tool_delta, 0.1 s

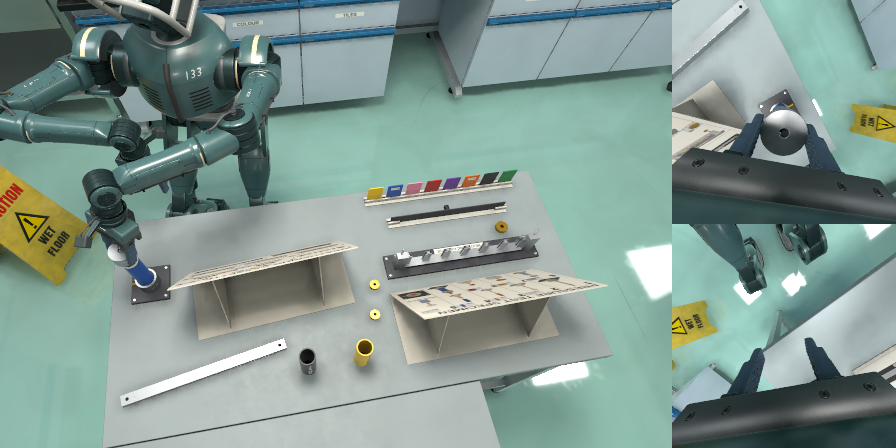R -469 1038 684, -1 100 0, 97 1 -26, 57. L -470 956 442, -14 96 -22, -85 0 53, 56. Base. Camera 1170, 3 88 48, 100 -3 0

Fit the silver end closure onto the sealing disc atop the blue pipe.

R500500500 L498500503500500500490 B500500500
